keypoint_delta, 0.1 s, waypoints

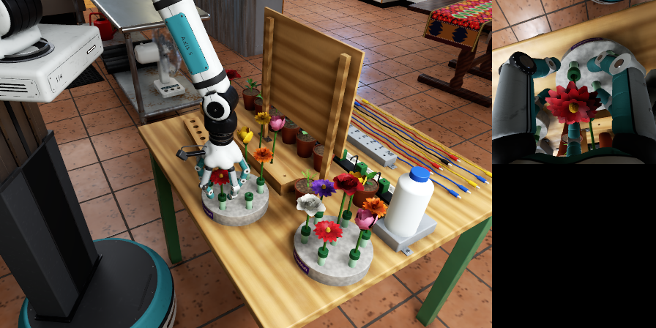R -58 653 745, -2 100 0, 63 1 78, 69, tips 0 -43 147, 40 -13 147, 25 34 146, -25 34 147, -40 -13 146. Base. Camera 1578, 1 61 79, 100 -1 0

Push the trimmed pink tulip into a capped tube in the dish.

R500496500493501491507501508t500495500i505498500m503505500r496505500l495499500 B501500500
